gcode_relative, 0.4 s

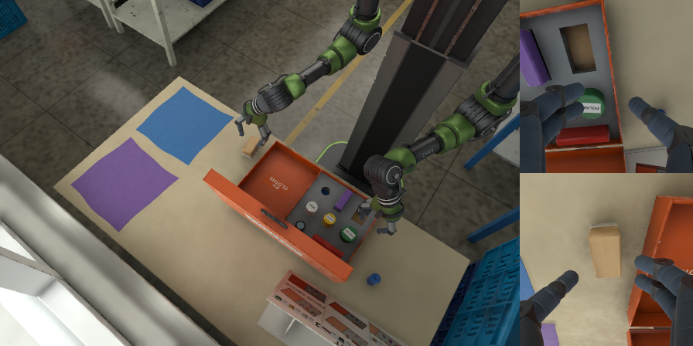R 401 -352 885, 20 3 -98, -14 99 0, 61, tips 0 -39 145, 12 38 146, -12 38 147. L 435 149 915, 6 -4 -100, 24 97 -2, 48, tips 0 33 145, 12 -32 147, -12 -32 147. Base. Camera 949 88 1964, -37 -27 -89, -60 80 1

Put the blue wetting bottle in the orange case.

T1 G91 G1 X0.3 Y1.2 Z-16.2 A0.0 B0.0 C0.0 S54.1
T1 M100 (thumb) 0.0 2.5 0.0
T1 M100 (index) 0.0 -3.4 0.0
T1 M100 (middle) 0.0 -2.3 0.0
T2 G91 G1 X60.6 Y51.7 Z0.2 A1.0 B2.0 C-10.9 S53.1
T2 M100 (thumb) 0.0 1.5 0.0
T2 M100 (index) 0.0 -1.5 -0.1
T2 M100 (middle) 0.0 -1.4 0.0
